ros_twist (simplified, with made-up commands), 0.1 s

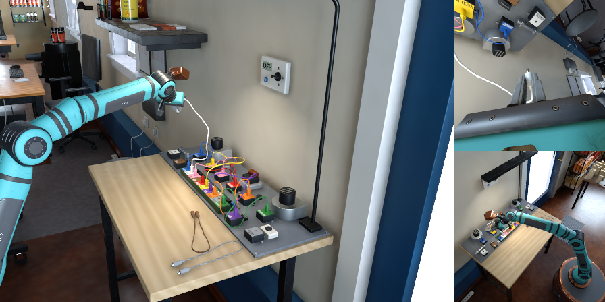R 1025 97 296, 67 37 -65, -48 88 0, 13. Camera -128 -1201 802, 70 61 -38, 66 -75 2

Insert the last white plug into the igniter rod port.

twist: {linear: {x: 0.225, y: 0.122, z: -0.095}, angular: {x: 0.22, y: -0.45, z: 0.05}}
gripper: {position: 0.000}
